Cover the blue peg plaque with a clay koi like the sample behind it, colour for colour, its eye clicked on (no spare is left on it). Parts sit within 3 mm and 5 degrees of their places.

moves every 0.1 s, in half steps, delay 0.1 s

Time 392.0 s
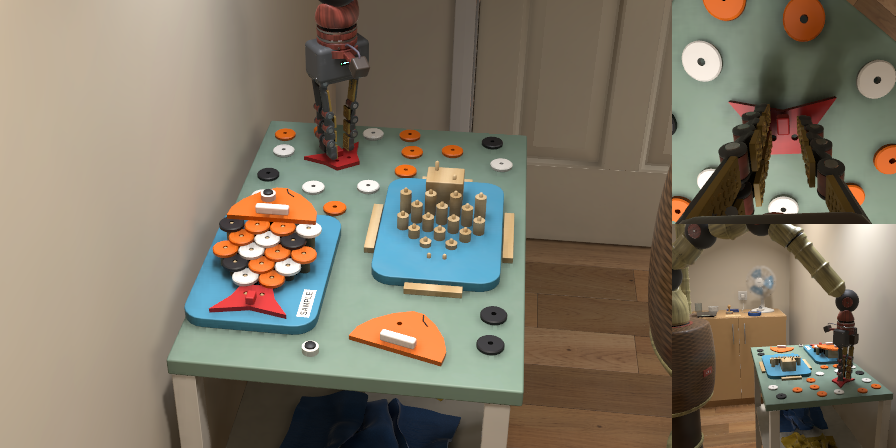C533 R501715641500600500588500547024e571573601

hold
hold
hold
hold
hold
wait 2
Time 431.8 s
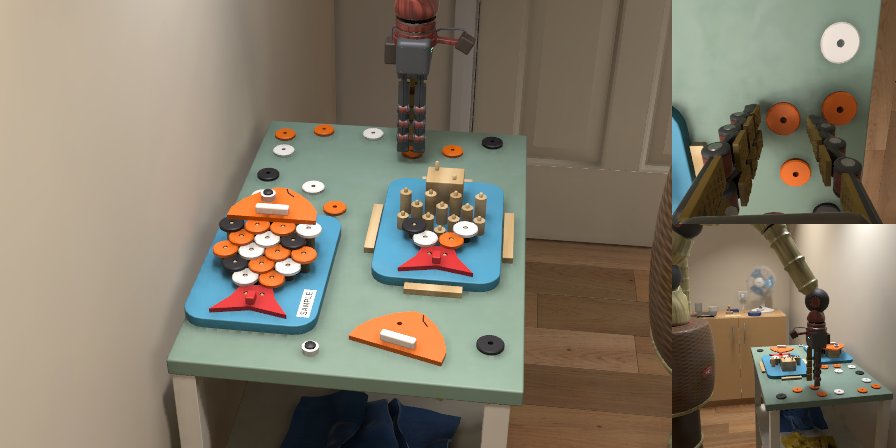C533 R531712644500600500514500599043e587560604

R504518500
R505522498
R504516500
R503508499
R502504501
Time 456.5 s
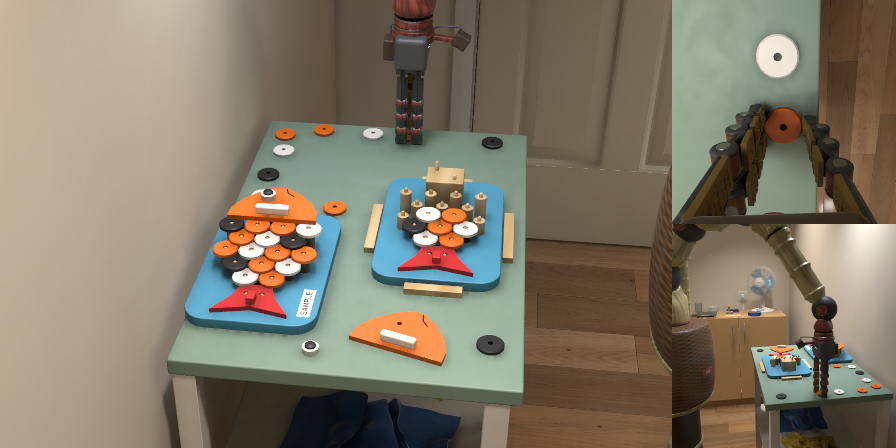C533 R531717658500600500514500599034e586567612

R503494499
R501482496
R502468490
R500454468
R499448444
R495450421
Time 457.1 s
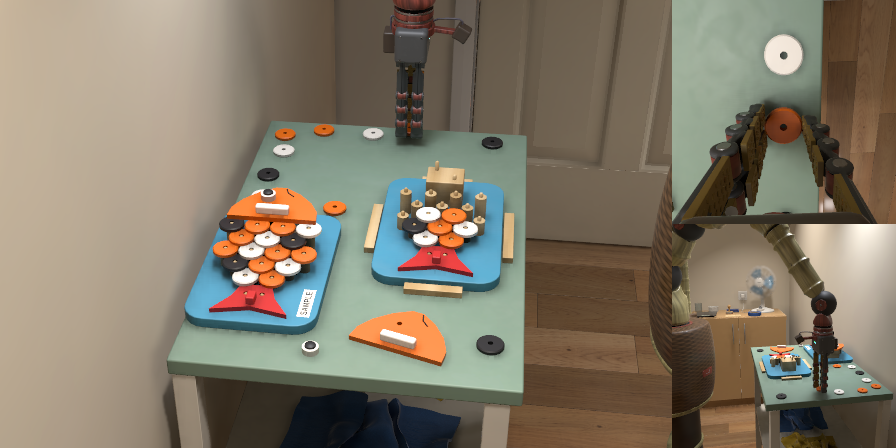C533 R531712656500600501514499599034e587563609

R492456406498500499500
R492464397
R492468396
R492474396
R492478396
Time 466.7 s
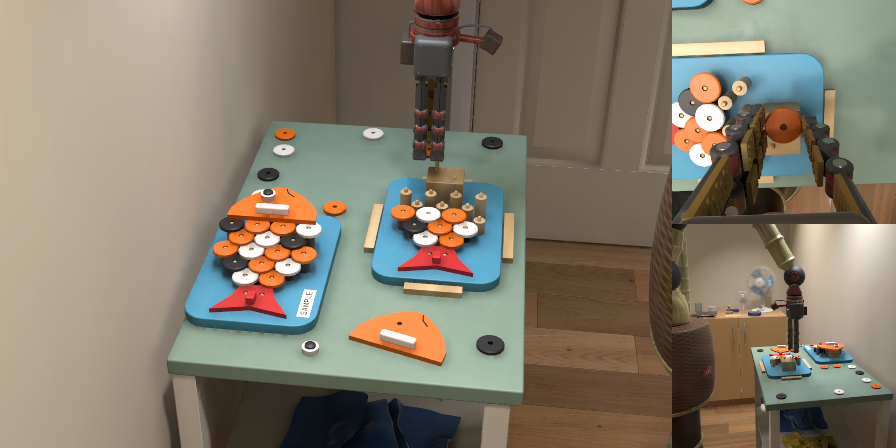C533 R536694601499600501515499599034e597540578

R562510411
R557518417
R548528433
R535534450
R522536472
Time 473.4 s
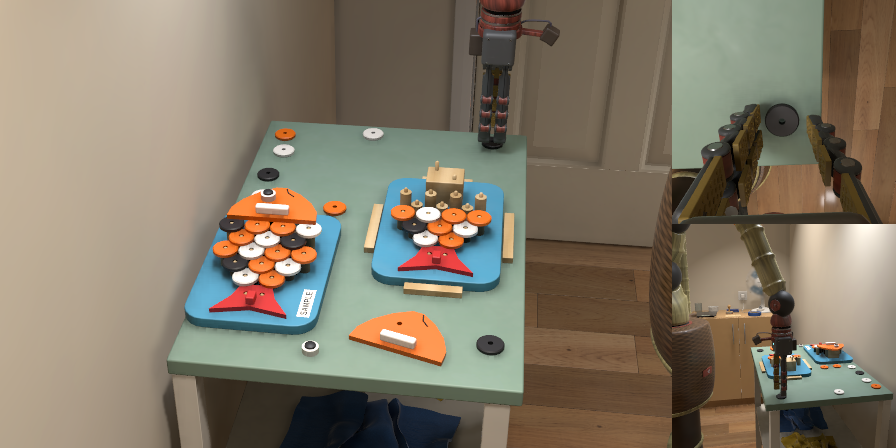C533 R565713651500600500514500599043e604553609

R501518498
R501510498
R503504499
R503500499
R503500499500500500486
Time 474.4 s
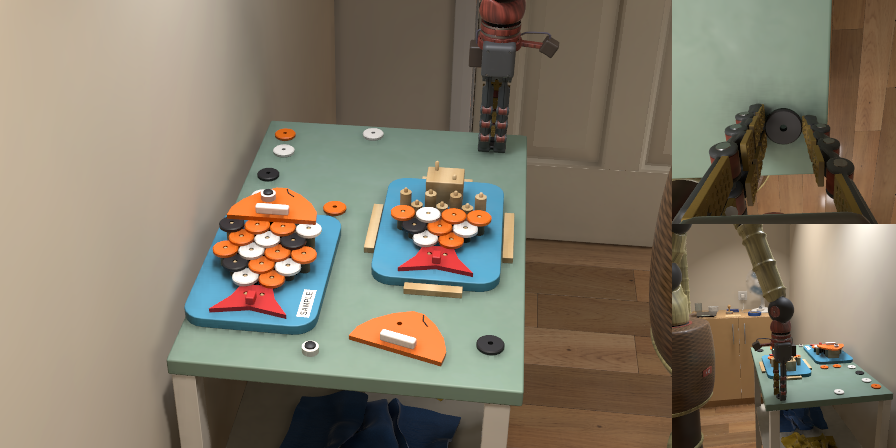C533 R566717650500600500514500599034e603556611

R503494499
R502480494
R498464488
R492450467
R486444443
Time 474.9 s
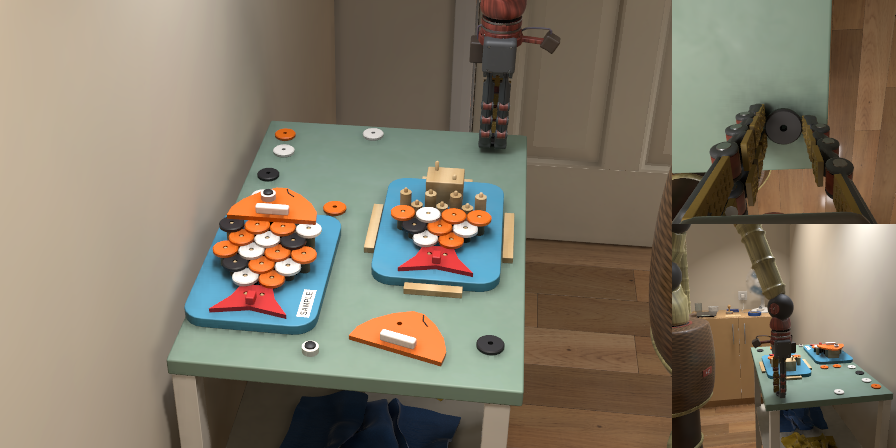C533 R566714650500600500514500599034e604553609

R482446417
R476452404
R475460397
R474466394
R474472394
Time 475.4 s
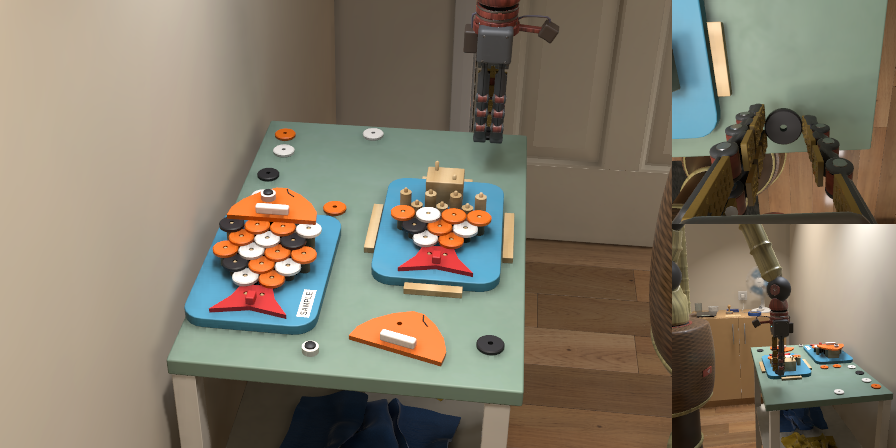C533 R560702630500600501514499599034e606542593

R474476393497500501500
R472480392
R473486390
R475494395
R477502402
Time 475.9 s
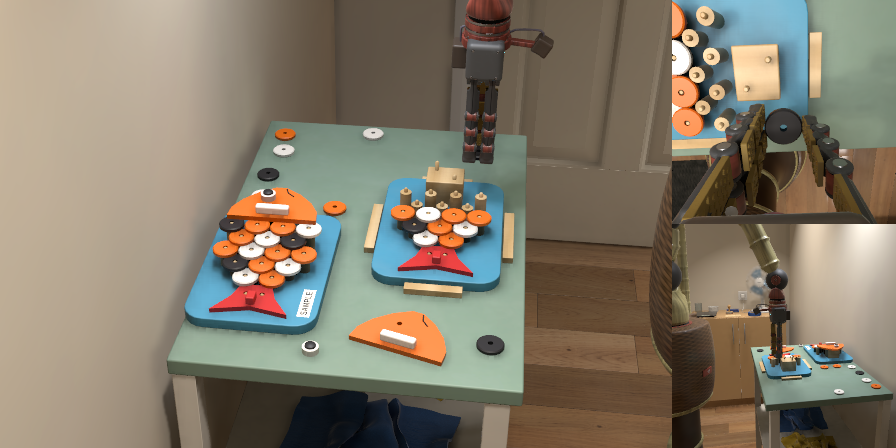C533 R553696603500600501515499599034e605537578

R481512419
R484520438
R492524462
R495522481
R500514494
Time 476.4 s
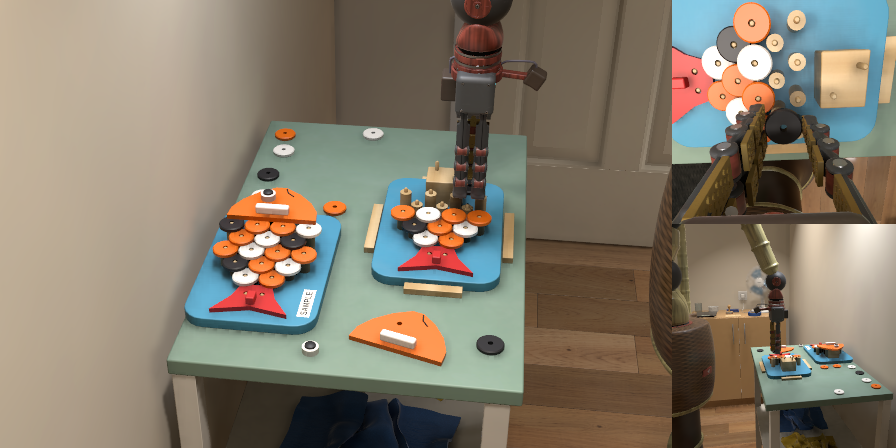C533 R548700585501600501514499599034e600539569

R503506497
hold
hold
hold
R502504501
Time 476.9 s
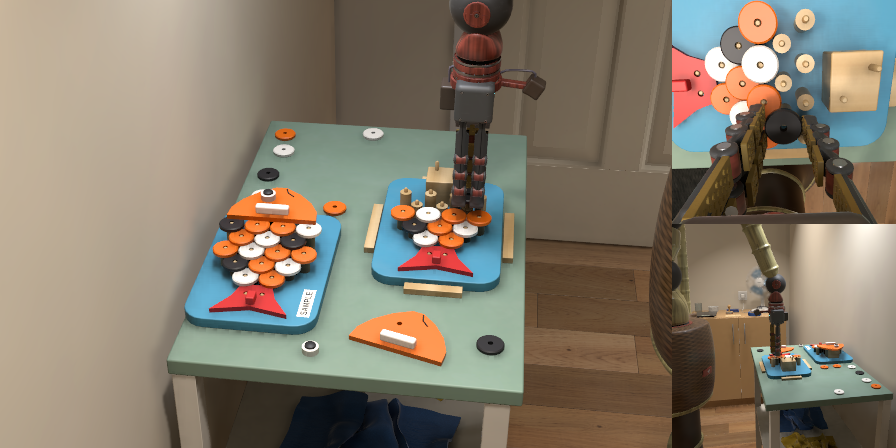C533 R548702584500600500515500599034e599540569

R502510501
R504514501
R502512501
R503510499
R503508499
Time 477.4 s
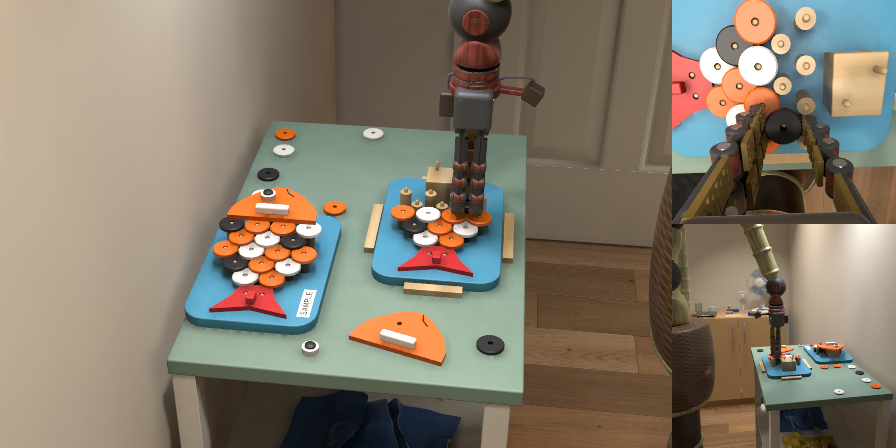C533 R548705584500600500515500599034e597541570

hold
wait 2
R503498499500500500510
R503498499500500500506
hold
hold
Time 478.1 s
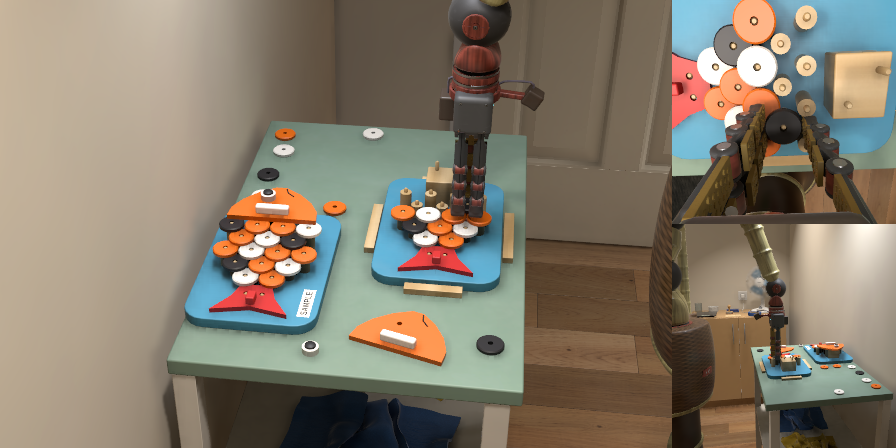C533 R548706584500600500515500599034e596542570

hold
hold
R502494501
R501478503
R497462503499500502503
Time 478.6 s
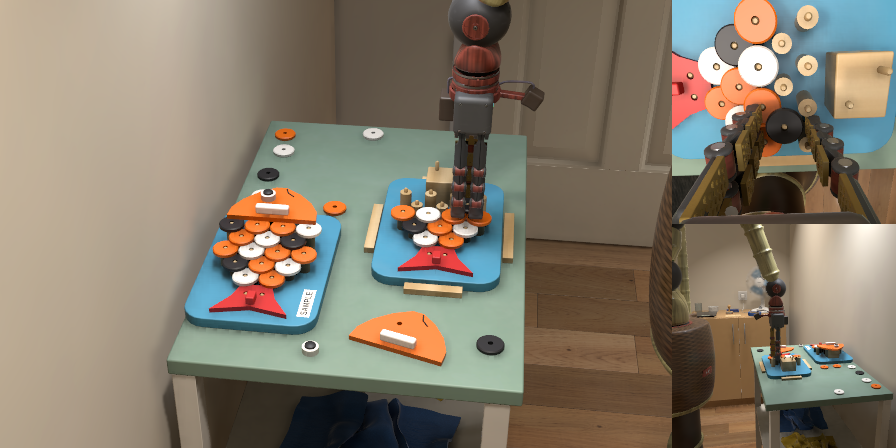C533 R548706584500600500514500599040e596542570

R474452511
R447452520
R415464528
R401480531
R395496535
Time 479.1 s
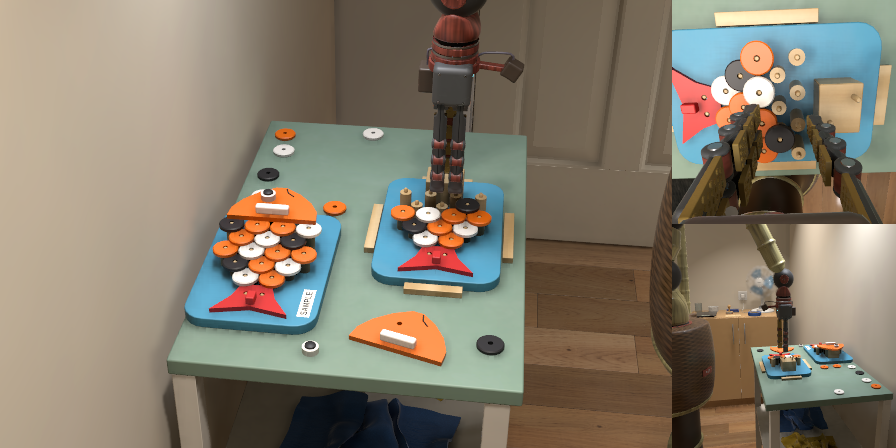C533 R538696587500600500514500599043e597539570

R395502535
R397508536
R397510536
R397516536
R397518536
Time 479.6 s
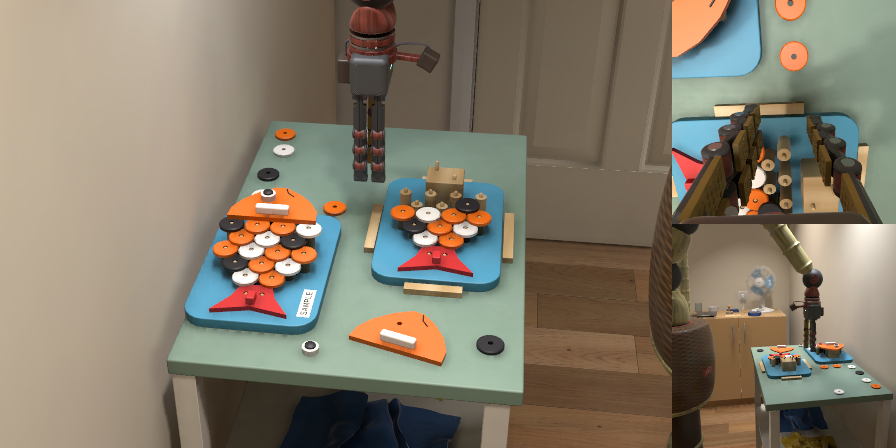C533 R510697596501600500514500599043e582550575

R397524536
R400526535
R405530533
R413532529
R428532525
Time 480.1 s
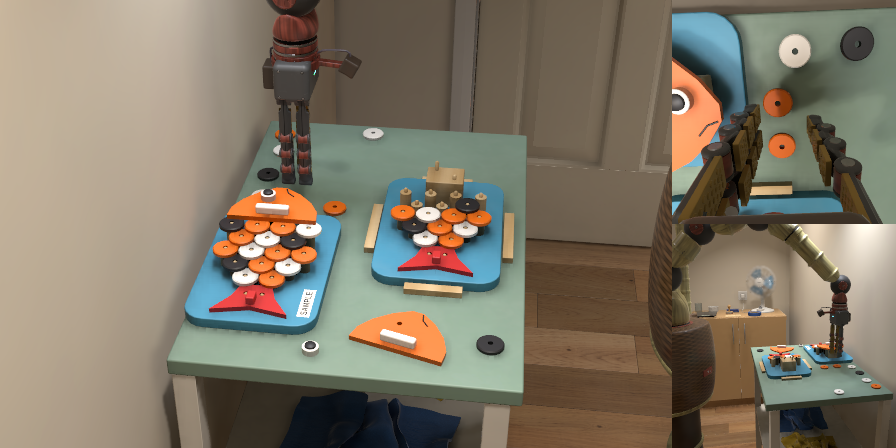C533 R484704605501600500514500599043e566569580

R445530519
R467526513
R483522506
R495512502
R500502500
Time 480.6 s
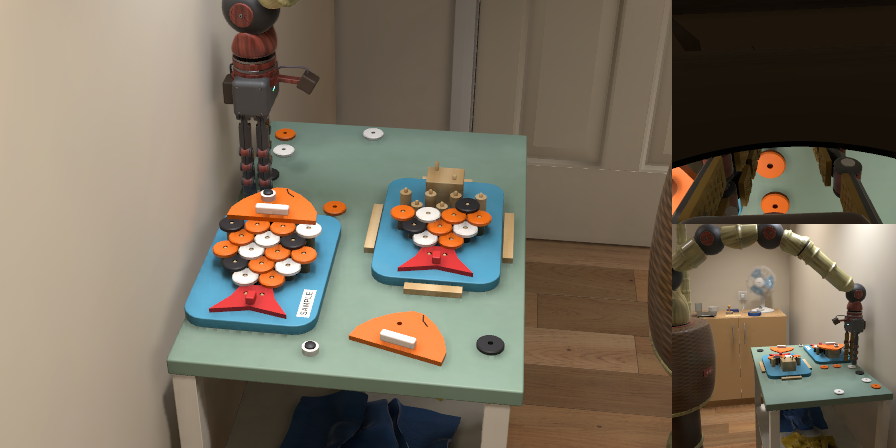C533 R471712609501600500515500599043e558584583

hold
hold
hold
hold
R506496500
Re483526506
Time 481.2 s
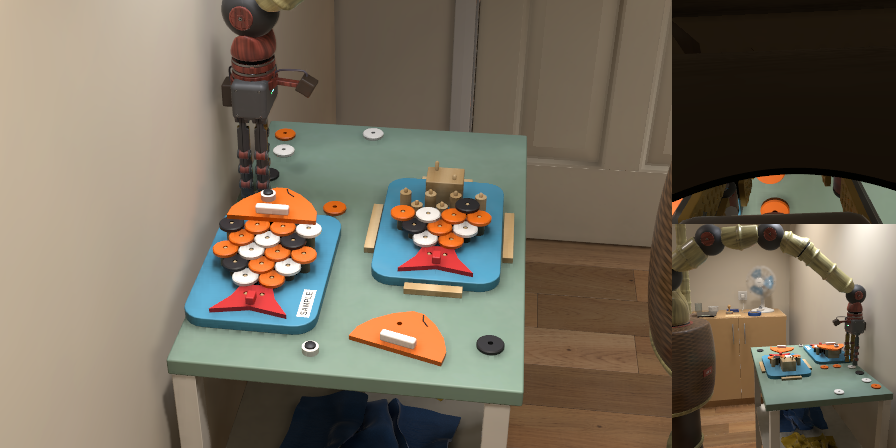C533 R470713609500600500515500599043e557584583

hold
hold
hold
R502496501
R504502501
R505512504
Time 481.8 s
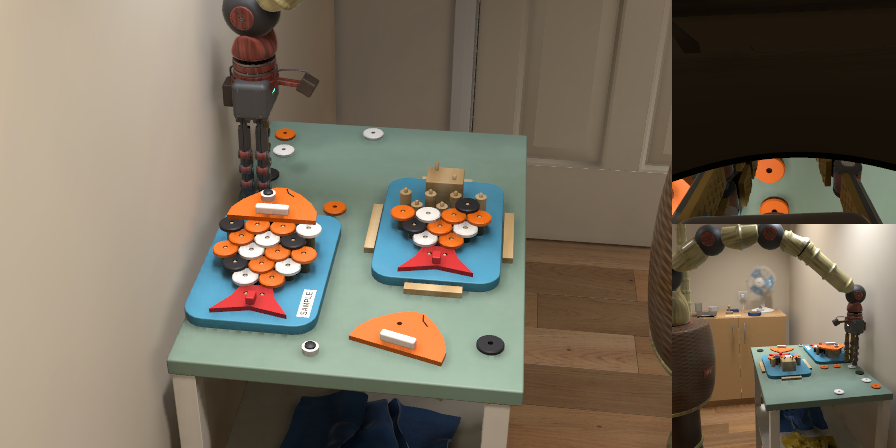C533 R471713609500600500515500599043e557584583

R506518502
R506518502
R504512500
R504508500
R503500499500500500500
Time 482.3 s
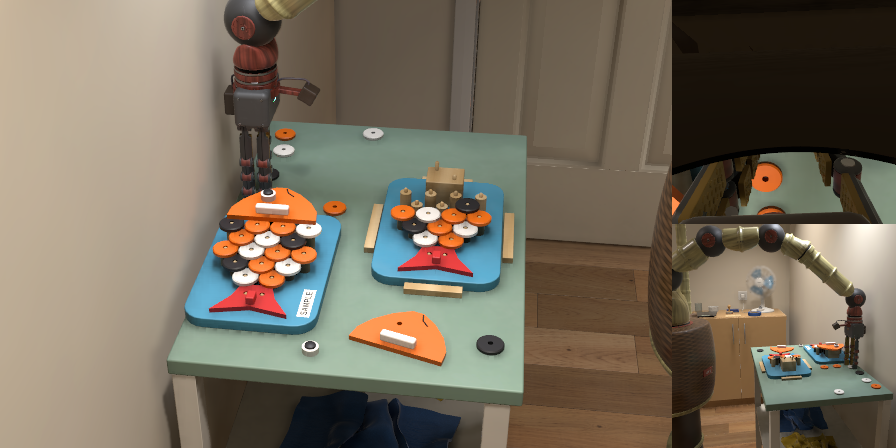C533 R471717610500600500515500599043e557587584

hold
hold
R504496501500500500486
hold
hold
hold
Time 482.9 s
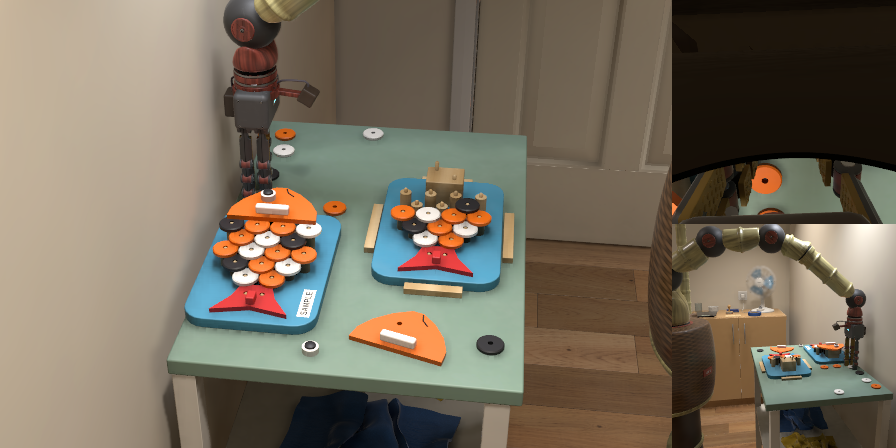C533 R471717610500600500515500599043e556587584

hold
hold
hold
hold
R503494499
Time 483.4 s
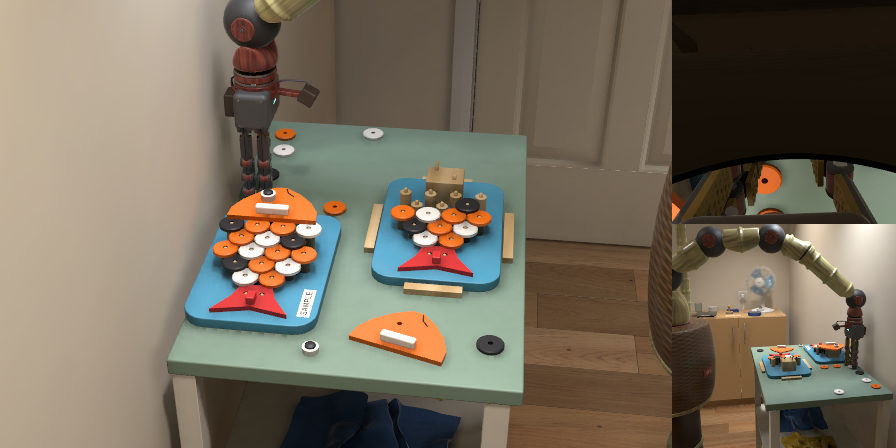C533 R471717610500600500515500599034e556587584

R508480497
R515464495
R538448487
R563446478
R585448470
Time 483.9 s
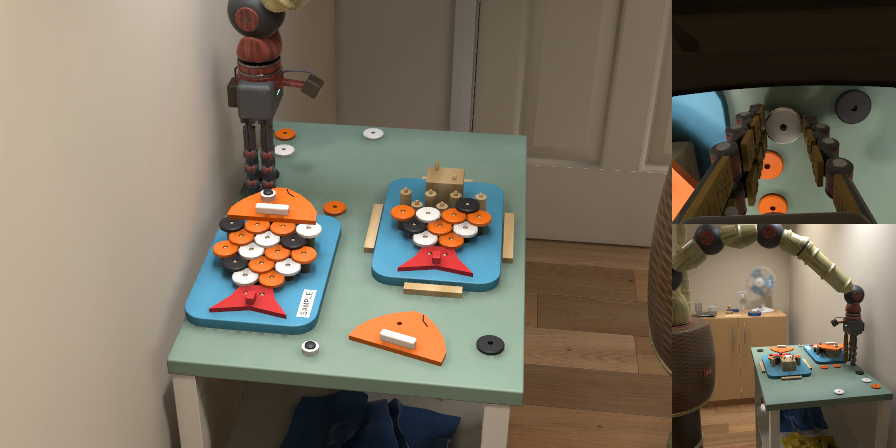C533 R474712609500600500515500599034e559581583

R599454464
R604462462
R606470463
R608476462
R610478462
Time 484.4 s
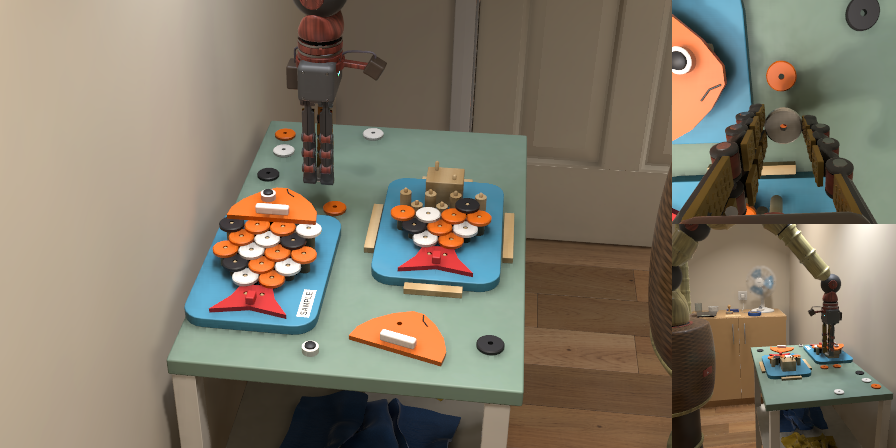C533 R497702600499600500514500599034e574559578

R611482461
R608486462
R606492463
R599498464
R585506470
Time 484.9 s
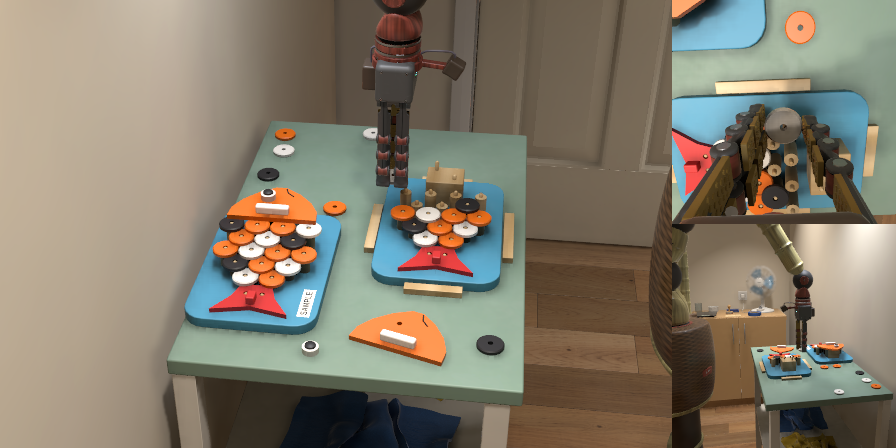C533 R524698591499600500515500599034e589545572

R568510476
R545514484
R528518490
R512512496
hold
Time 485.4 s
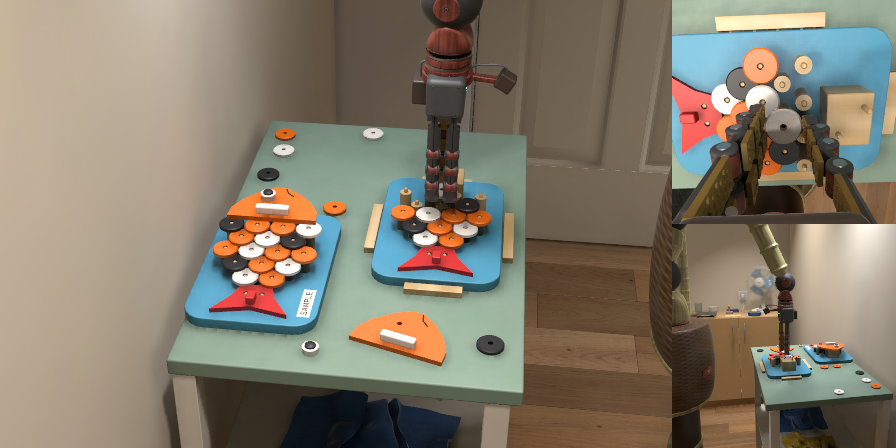C533 R539701585500600500514500599034e594542570

hold
hold
R502504501
R502510501
R502514501
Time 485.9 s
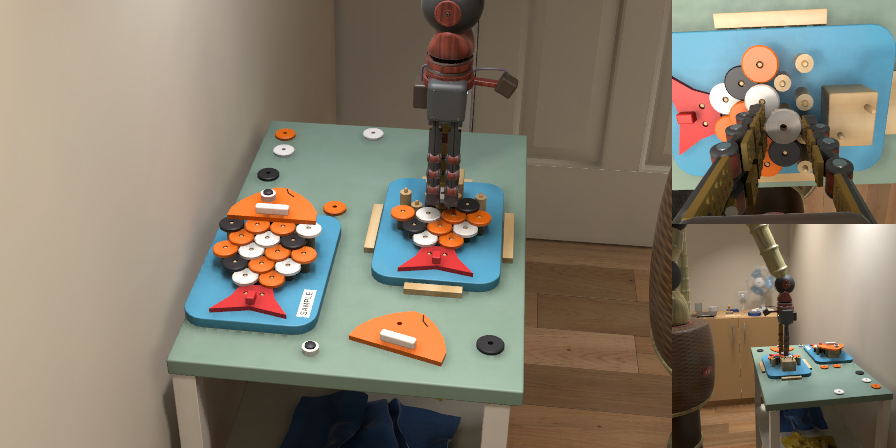C533 R539702585500600500515500599034e594542570

R502512501
R504510500
R504508500
hold
hold
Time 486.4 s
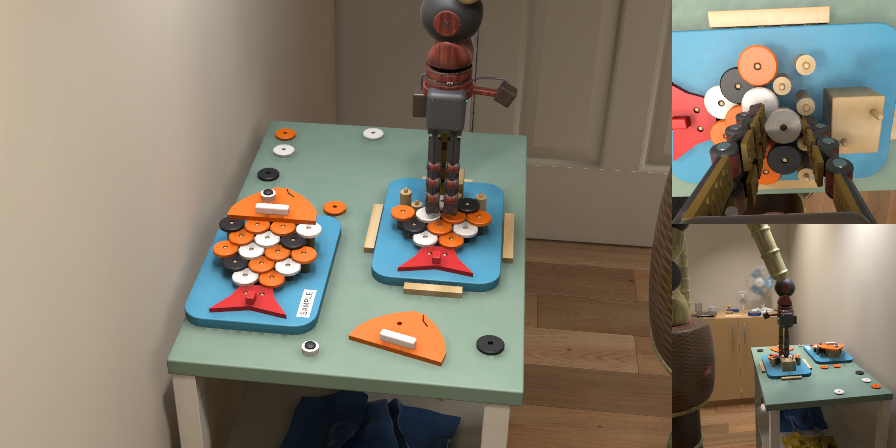C533 R539706585500600500515500599034e592544571

hold
R503498499500500500510
R503498499500500500506
hold
hold
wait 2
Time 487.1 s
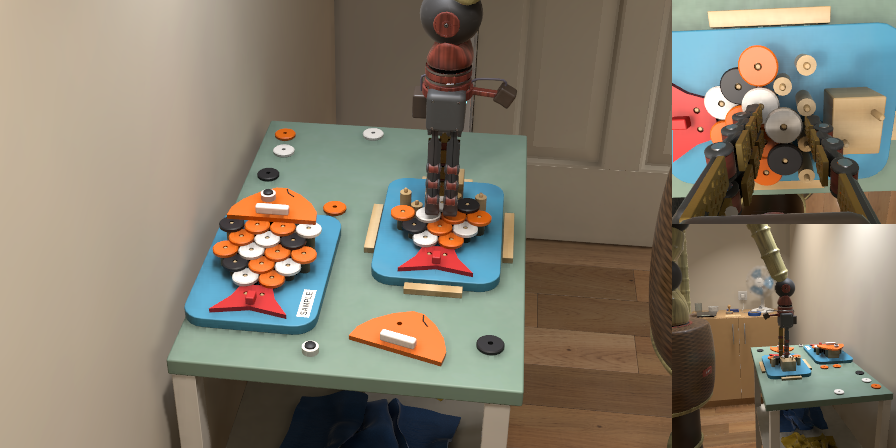C533 R539706585500600500515500599040e592545571

R504496501
R502482501
R497466503500500500503
R472458510
R448462522
R420478532
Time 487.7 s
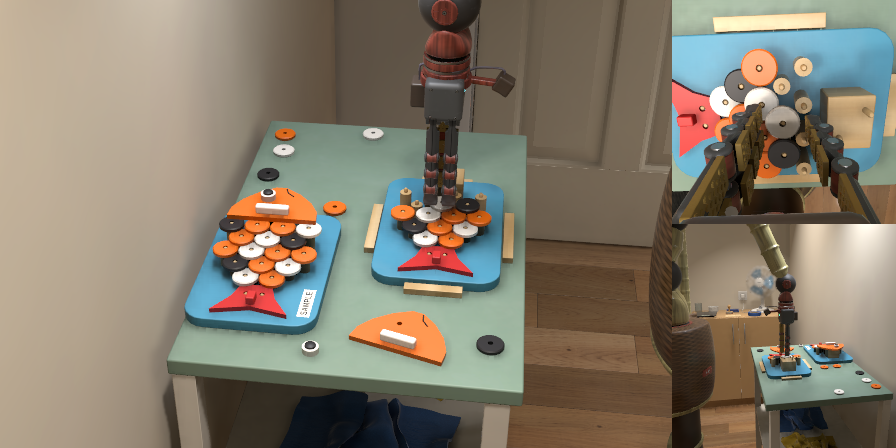C533 R537701586500600500514500599040e594542570

R407496538
R403510538
R405518537
R415528535501500503500
R423536531
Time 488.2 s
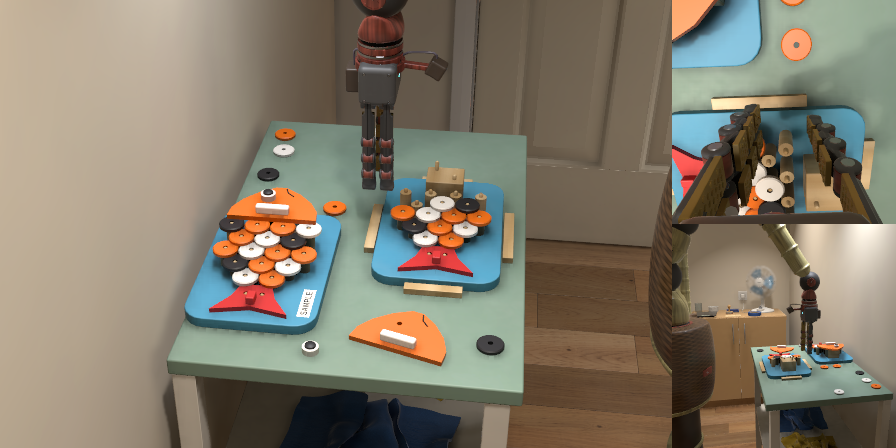C533 R514700595501600500514500599043e582551575

R443542524
R458540518
R479534509
R491526505
R502514501
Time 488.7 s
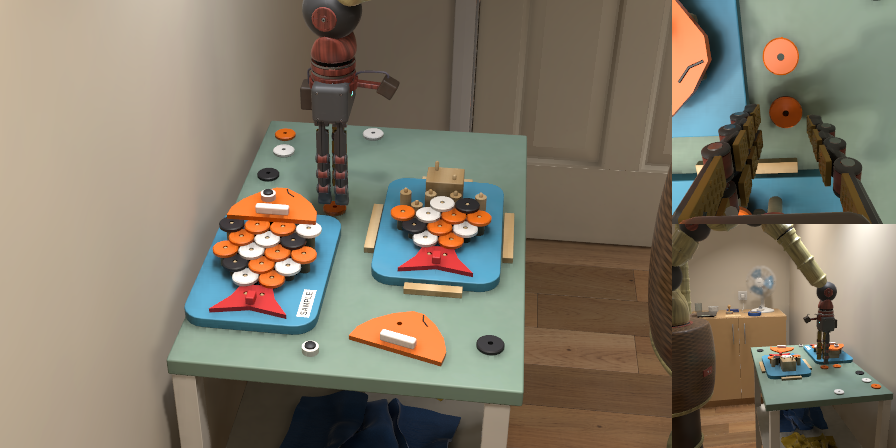C533 R499711600501600500514500599043e571564579

hold
hold
R502496501
hold
hold
R502508501
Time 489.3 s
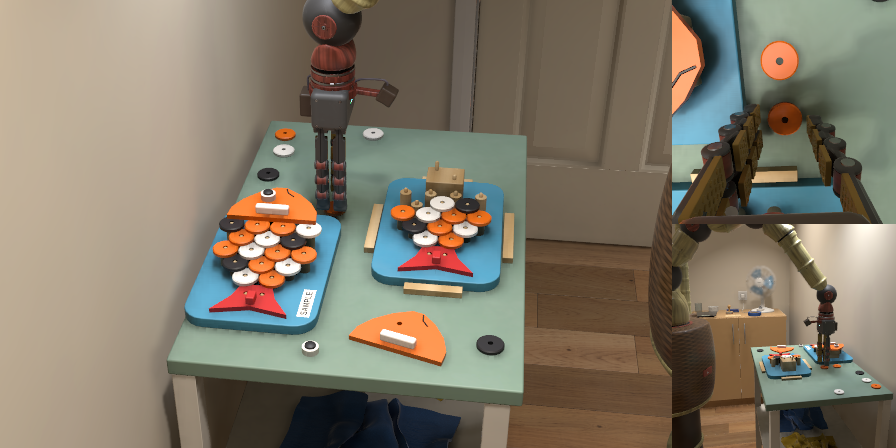C533 R499713601500600500514500599043e570565579

R504516501
R504522501
R502516501
R503510499
hold
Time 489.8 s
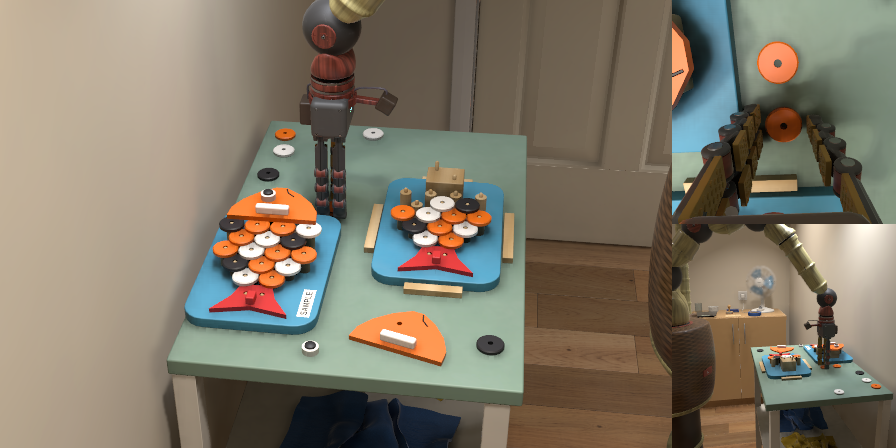C533 R499717601500600500515500599043e569568580

hold
R504496501500500500486
hold
hold
R503498499
hold
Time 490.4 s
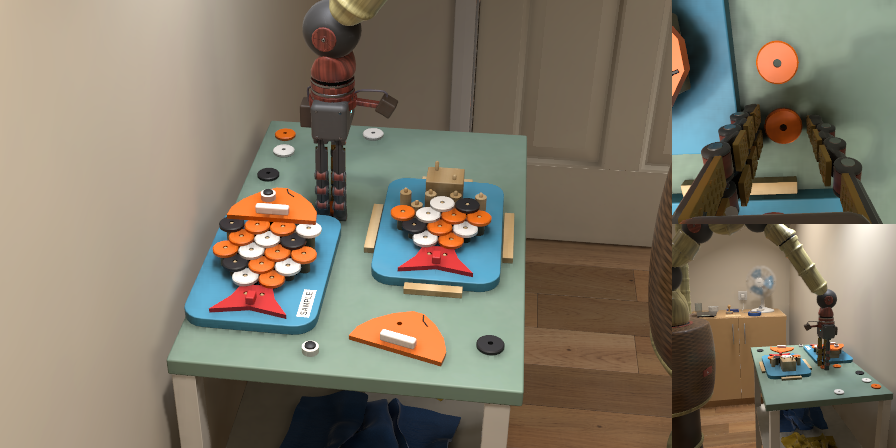C533 R499717601500600500514500599043e568568580

hold
Re484512509
hold
R504494500
R504480500
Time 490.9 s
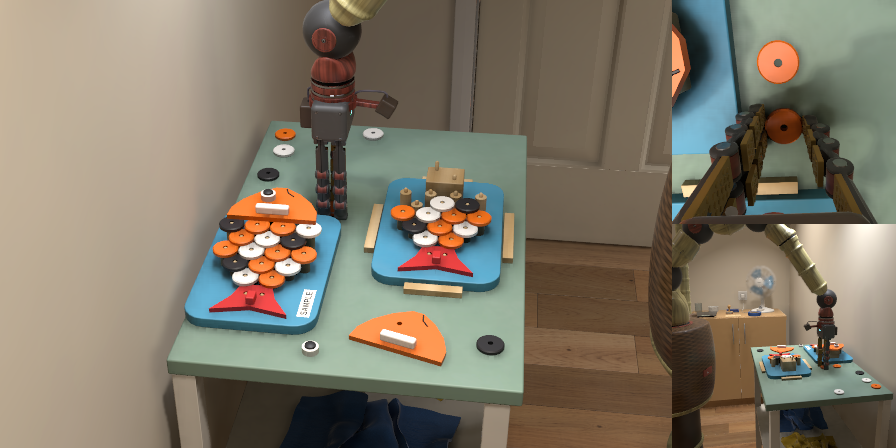C533 R499717601500600500514500599034e568568580

R510462497
R526442489
R547432480
R569430467
R583440460
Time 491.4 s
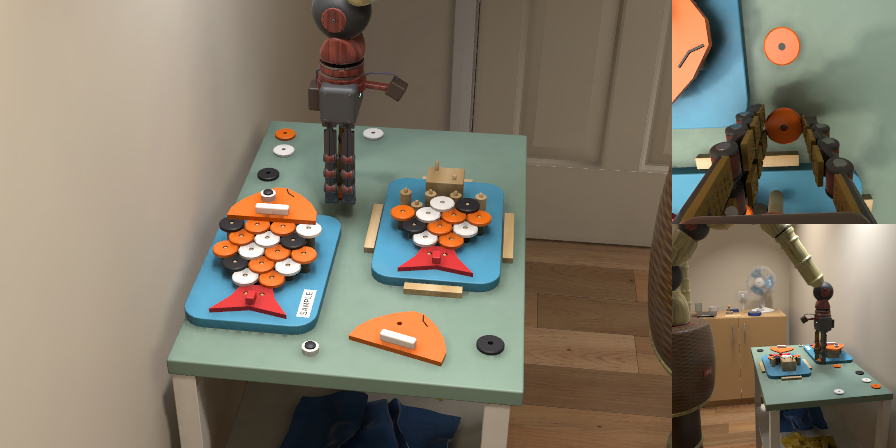C533 R504708599500600500515500599034e574559578

R591458457
R589472460
R579490465
R563504472
R542518480
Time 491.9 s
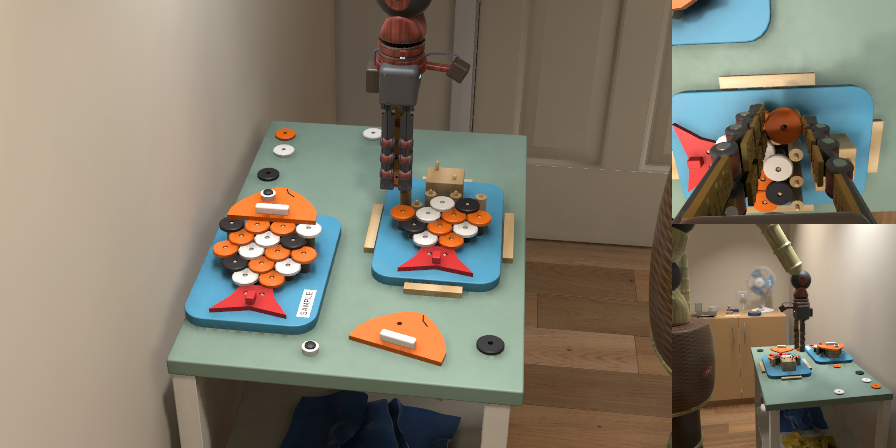C533 R524698589499600500515500599034e589544572

R523520490
R510514497
hold
hold
hold
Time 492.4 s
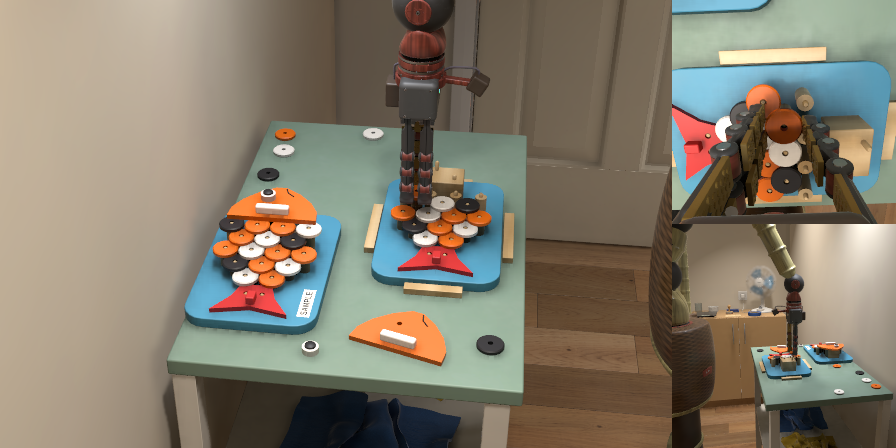C533 R530702587500600500514500599034e589545571

R504504500
R502510501
R502514501
R502510501
R504508500
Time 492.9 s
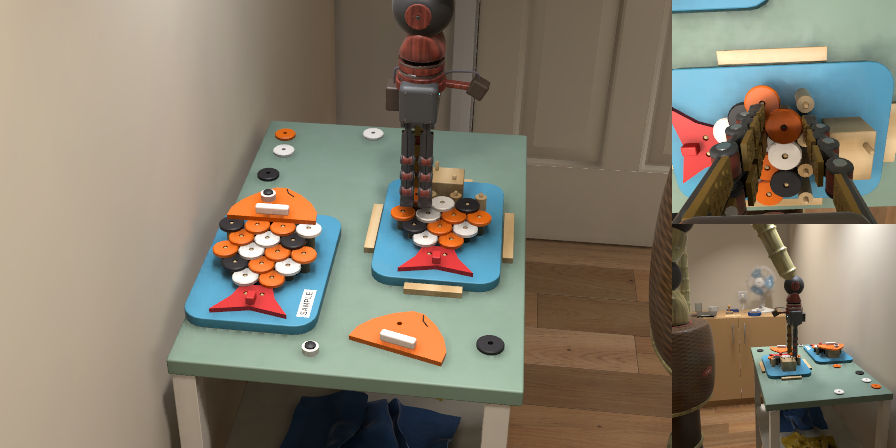C533 R530704587501600500514500599034e588546571

R503506499
R503504499
hold
hold
hold
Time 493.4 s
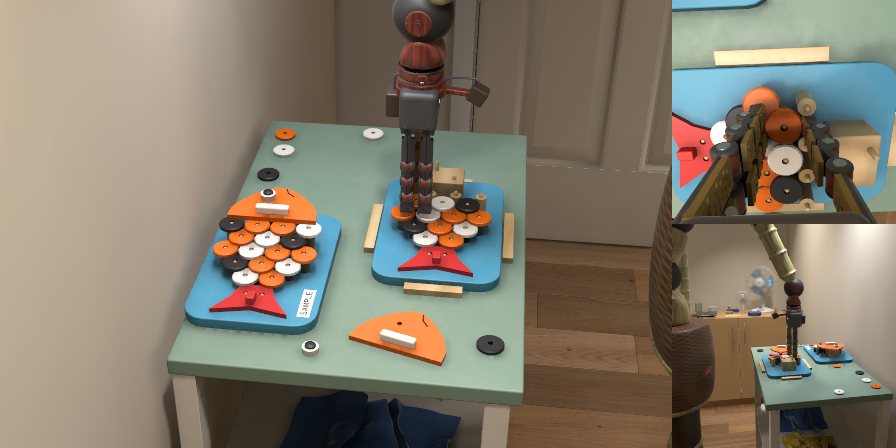C533 R530706586500600500515500599034e587547571

R502498501499500502510
R502498501500500500506
R504498501500500500500
hold
hold
hold
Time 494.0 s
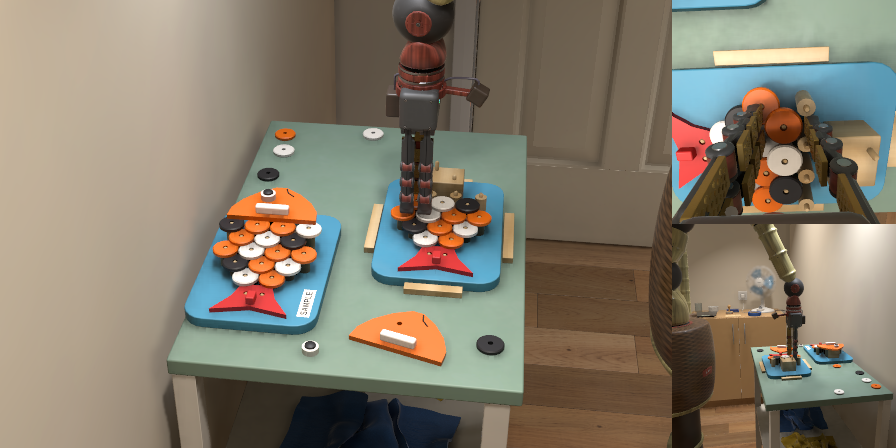C533 R530706587500600500514500599040e587547572

R502488501
R500472500
R485462511500500500503
R460464529
R435476549
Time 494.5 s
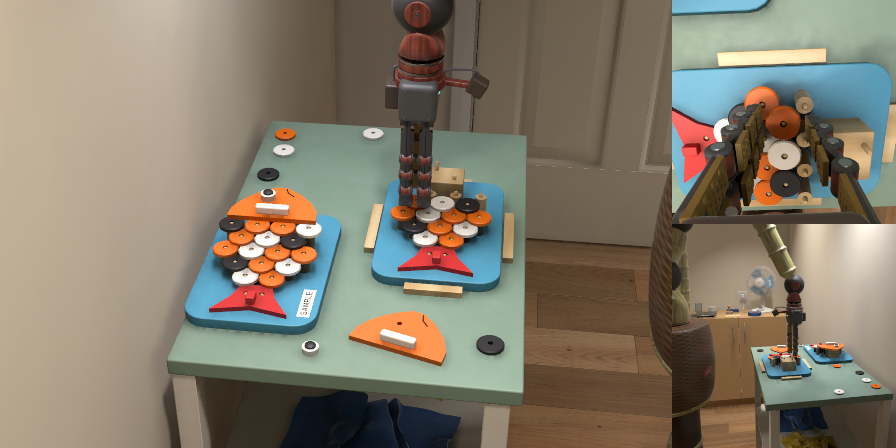C533 R529702587500600500514500599040e589545571

R418486560
R414498563
R412502564
R412508564
R412510564
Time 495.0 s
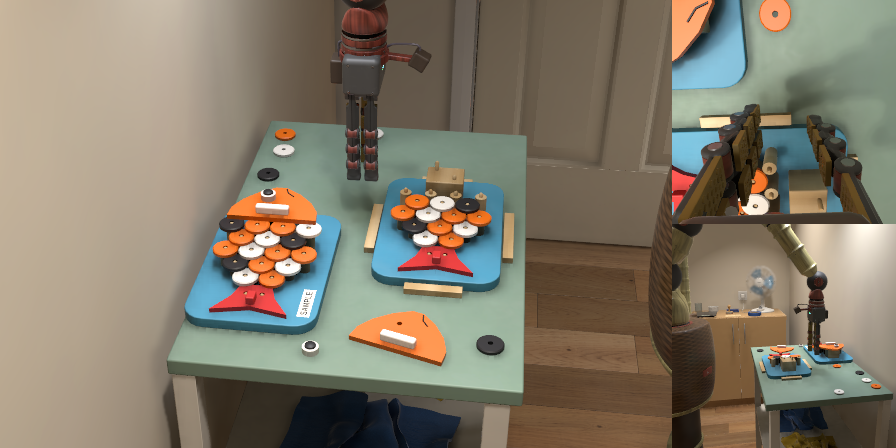C533 R508699601501600499514500599043e579553578

R414514563
R413518562
R418522560
R421526557
R433528548
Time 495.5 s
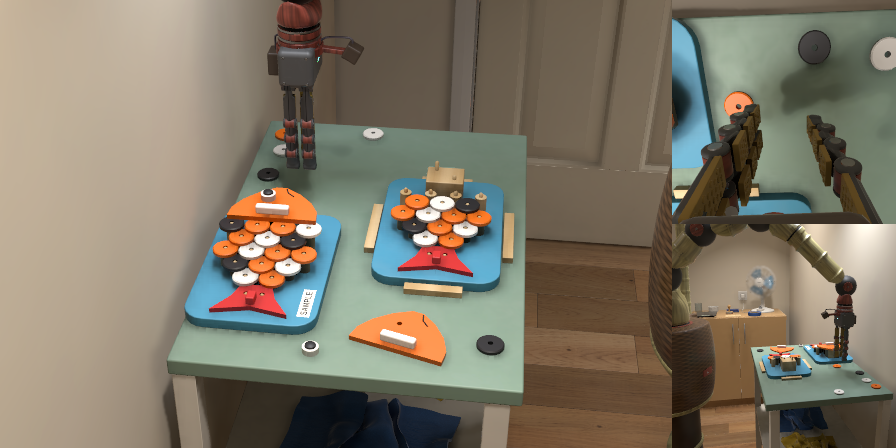C533 R486704617501600499514500599043e566570587

R446528538
R465526527
R480524518
R493518508
hold
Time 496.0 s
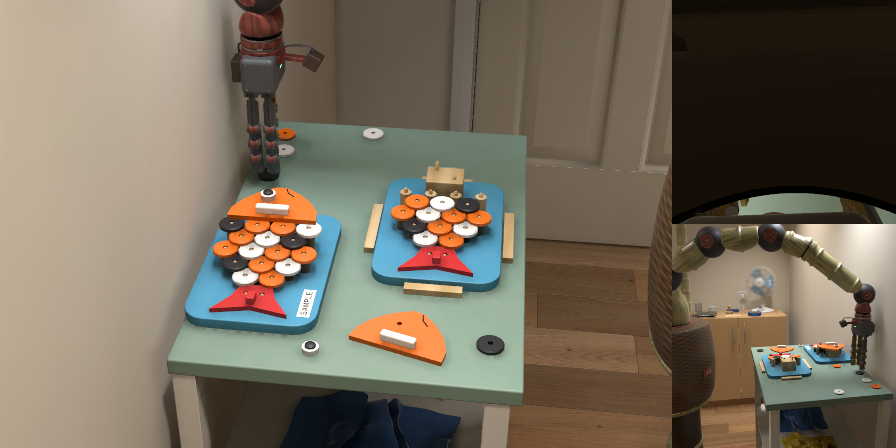C533 R473712626501600499514500599043e559587592

hold
hold
R504506501
R505516504
R505522504
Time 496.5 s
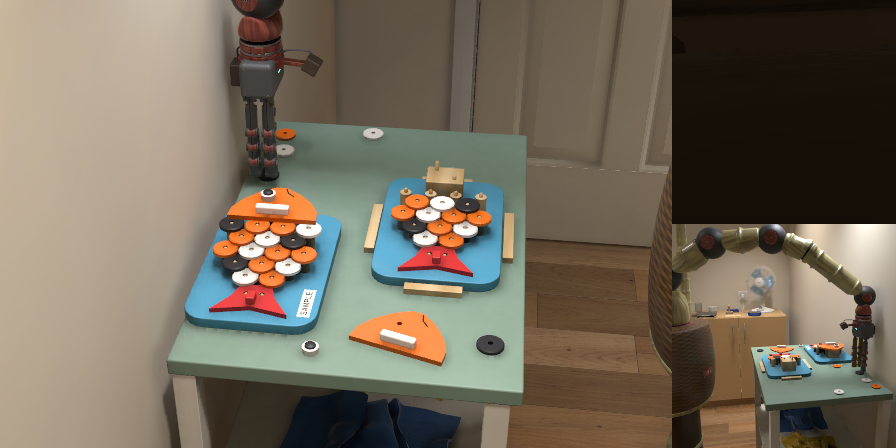C533 R472713627500600500514500599043e558588592

R504516501
R503508499
R503502499
hold
R504496500499500502486
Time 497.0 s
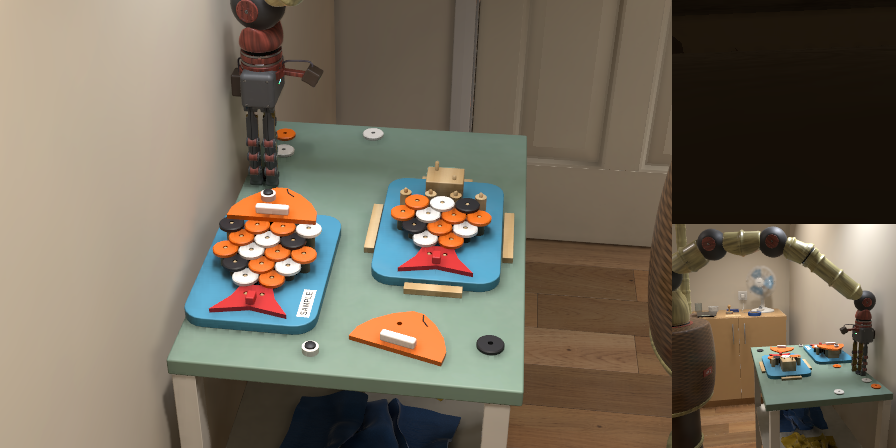C533 R472718627501600500514500599043e557591593

hold
hold
hold
hold
hold
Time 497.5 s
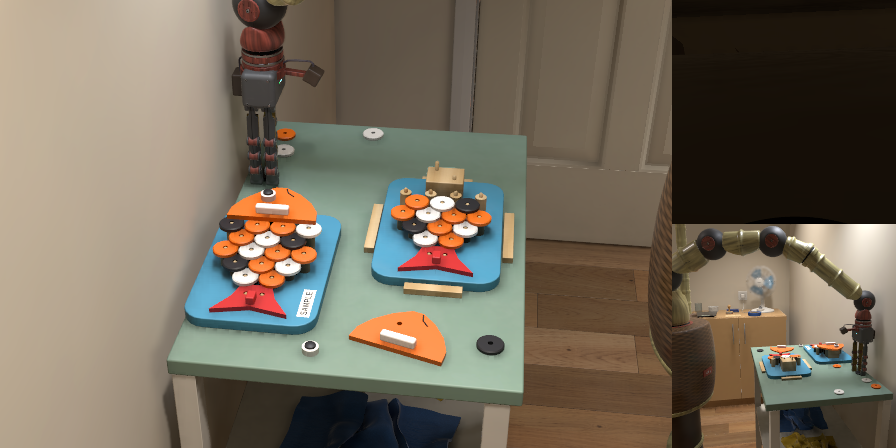C533 R472717627500600500514500599038e558591593

hold
hold
R504494500500500500494
R508480497
R516464491
